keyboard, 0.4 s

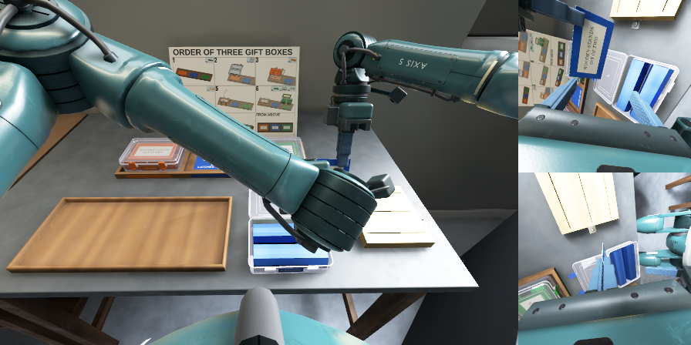R 178 320 381, 1 92 -39, 1 -39 -92, 1. L 78 323 278, 5 72 69, 3 69 -73, 96. Base. Head 0 43. Camera 475, 0 68 73, 100 0 0

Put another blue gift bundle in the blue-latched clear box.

R> a53 r23 s27 k9 e1 L> a8 r21 w10 i11 q1 j2
